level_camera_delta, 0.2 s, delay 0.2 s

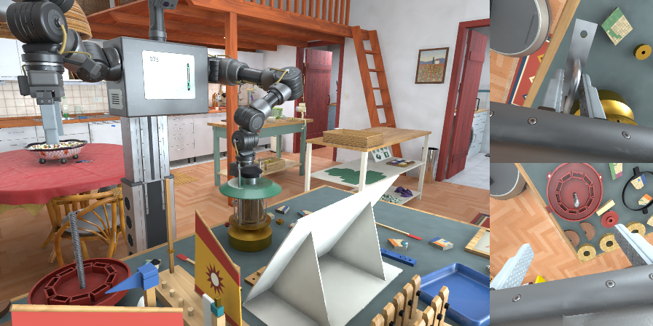R -385 91 616, 0 100 0, 44 0 -90, 110. L 0 388 1071, 0 100 1, 84 1 -55, 21. Base. Camera 490, 0 24 97, 100 0 0

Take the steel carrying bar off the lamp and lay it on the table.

R500500500500500500500 L501580500499500500479
